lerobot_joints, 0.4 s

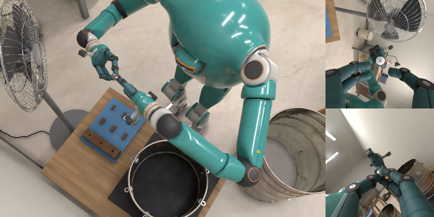R joints 27 38 1 122 132 -50 70, 408 -98 304, 14 95 29, 72 11 -68, 0, tips 0 -4 145, 12 8 147, -12 3 145. L joints 74 56 -34 121 -71 46 -11, 414 -41 325, -3 -95 -32, 22 -32 92, 32, tips 0 25 130, 12 -24 130, -12 -24 131. Torso joints 421. Base. Camera 644 344 1253, -27 -24 -93, -74 68 4
{"right_j1.pos": 26.6, "right_j2.pos": 38.3, "right_j3.pos": 1.2, "right_j4.pos": 122.1, "right_j5.pos": 131.8, "right_j6.pos": -50.2, "right_j7.pos": 70.2, "right_grip.pos": 0, "right_thumb_x.pos": 0.0, "right_thumb_y.pos": -4.4, "right_thumb_z.pos": 144.6, "right_index_x.pos": 11.5, "right_index_y.pos": 7.8, "right_index_z.pos": 147.2, "right_middle_x.pos": -11.5, "right_middle_y.pos": 3.0, "right_middle_z.pos": 144.9, "left_j1.pos": 73.9, "left_j2.pos": 55.9, "left_j3.pos": -34.0, "left_j4.pos": 120.7, "left_j5.pos": -70.9, "left_j6.pos": 46.3, "left_j7.pos": -11.1, "left_grip.pos": 26, "left_thumb_x.pos": 0.0, "left_thumb_y.pos": 25.3, "left_thumb_z.pos": 129.7, "left_index_x.pos": 11.5, "left_index_y.pos": -24.5, "left_index_z.pos": 130.5, "left_middle_x.pos": -11.5, "left_middle_y.pos": -23.8, "left_middle_z.pos": 131.0, "t1.pos": 420.9, "forward.pos": 0.0, "left.pos": 0.0, "turn_left.pos": 0.0}

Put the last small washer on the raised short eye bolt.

{"right_j1.pos": 27.3, "right_j2.pos": 38.5, "right_j3.pos": 1.6, "right_j4.pos": 120.8, "right_j5.pos": 133.0, "right_j6.pos": -49.3, "right_j7.pos": 72.5, "right_grip.pos": 0, "right_thumb_x.pos": 0.0, "right_thumb_y.pos": 6.1, "right_thumb_z.pos": 139.5, "right_index_x.pos": 11.5, "right_index_y.pos": -4.5, "right_index_z.pos": 142.0, "right_middle_x.pos": -11.5, "right_middle_y.pos": -1.6, "right_middle_z.pos": 143.1, "left_j1.pos": 79.8, "left_j2.pos": 59.5, "left_j3.pos": -43.1, "left_j4.pos": 124.9, "left_j5.pos": -84.7, "left_j6.pos": 46.4, "left_j7.pos": 11.1, "left_grip.pos": 17, "left_thumb_x.pos": 0.0, "left_thumb_y.pos": 21.4, "left_thumb_z.pos": 129.6, "left_index_x.pos": 11.5, "left_index_y.pos": -18.2, "left_index_z.pos": 130.5, "left_middle_x.pos": -11.5, "left_middle_y.pos": -17.8, "left_middle_z.pos": 131.0, "t1.pos": 421.0, "forward.pos": 0.0, "left.pos": 0.0, "turn_left.pos": 0.0}
